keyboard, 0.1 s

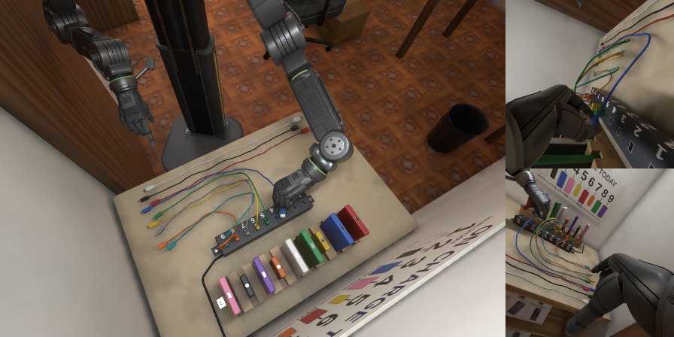R -265 617 401, 21 95 -21, 25 -26 -93, 60, tips 13 -11 103, 13 88 104, 5 36 63, -9 33 56, -18 33 50. L 85 672 210, -8 86 -51, 97 19 17, 5, tips 13 -28 104, 13 -52 106, 6 -38 54, -9 -36 48, -18 -35 43. Base. Camera 759, 1 90 43, 100 -1 0

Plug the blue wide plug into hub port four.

L> r1 i2 q3 j3 x5
